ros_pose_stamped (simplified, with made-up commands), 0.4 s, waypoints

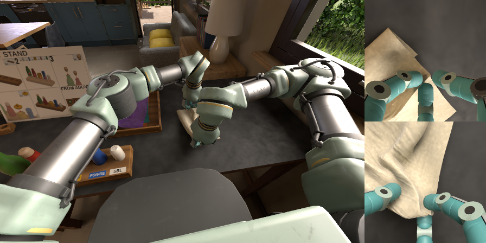R 370 -133 43, 21 -1 -98, -98 0 -21, 21, tips 0 -39 147, 8 2 145, -8 3 146. L 590 -145 35, 24 -3 -97, 97 -6 24, 8, tips 0 18 147, 11 -6 148, -5 -2 145. Base. Head -10 48. Camera 104 -16 478, 65 -11 -75, -17 -98 0
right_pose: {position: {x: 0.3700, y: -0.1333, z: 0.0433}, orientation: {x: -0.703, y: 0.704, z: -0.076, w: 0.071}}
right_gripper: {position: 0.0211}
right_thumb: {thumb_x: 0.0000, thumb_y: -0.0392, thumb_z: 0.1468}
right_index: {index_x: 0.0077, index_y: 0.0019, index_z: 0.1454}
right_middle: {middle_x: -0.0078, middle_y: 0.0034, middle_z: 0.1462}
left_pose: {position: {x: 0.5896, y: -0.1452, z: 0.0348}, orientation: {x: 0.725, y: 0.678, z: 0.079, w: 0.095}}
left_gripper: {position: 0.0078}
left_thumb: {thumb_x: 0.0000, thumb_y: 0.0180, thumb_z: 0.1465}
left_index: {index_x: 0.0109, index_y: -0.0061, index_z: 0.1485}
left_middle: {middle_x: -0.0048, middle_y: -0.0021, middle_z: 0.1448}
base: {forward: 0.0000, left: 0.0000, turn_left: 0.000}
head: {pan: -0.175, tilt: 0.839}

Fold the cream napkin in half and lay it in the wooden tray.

right_pose: {position: {x: 0.3701, y: -0.1353, z: 0.0551}, orientation: {x: -0.703, y: 0.704, z: -0.076, w: 0.070}}
right_gripper: {position: 0.0063}
right_thumb: {thumb_x: 0.0000, thumb_y: -0.0393, thumb_z: 0.1468}
right_index: {index_x: 0.0044, index_y: 0.0023, index_z: 0.1444}
right_middle: {middle_x: -0.0037, middle_y: 0.0021, middle_z: 0.1443}
left_pose: {position: {x: 0.5902, y: -0.1441, z: 0.0504}, orientation: {x: 0.715, y: 0.686, z: 0.085, w: 0.102}}
left_gripper: {position: 0.0067}
left_thumb: {thumb_x: 0.0000, thumb_y: 0.0173, thumb_z: 0.1462}
left_index: {index_x: 0.0102, index_y: -0.0059, index_z: 0.1477}
left_middle: {middle_x: -0.0037, middle_y: -0.0021, middle_z: 0.1444}
base: {forward: 0.0001, left: 0.0001, turn_left: 0.000}
head: {pan: -0.176, tilt: 0.839}
